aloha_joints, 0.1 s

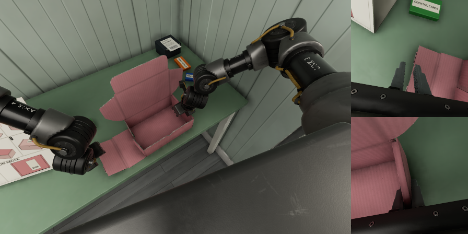R joints 78 33 -118 104 -40 -37 -44, 529 -199 28, 41 11 -90, 26 -97 0, 9. L joints 91 9 -137 127 -69 -45 49, 420 202 71, 41 11 -90, 32 -95 3, 19. Torso joints 786. Base. Head -20 58. Camera 112 -22 687, 50 -19 -85, -35 -94 0
[1.592, 0.153, -2.392, 2.219, -1.196, -0.778, 0.853, 0.17, 1.367, 0.572, -2.057, 1.822, -0.704, -0.647, -0.773, 0.08, 0.786, 0.000, 0.000, 0.000, -0.354, 1.011]

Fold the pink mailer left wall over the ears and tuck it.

[1.485, 0.186, -2.399, 2.130, -1.191, -0.876, 0.712, 0.00, 1.341, 0.578, -2.066, 1.809, -0.644, -0.676, -0.820, 0.06, 0.783, 0.000, 0.000, 0.000, -0.352, 1.011]
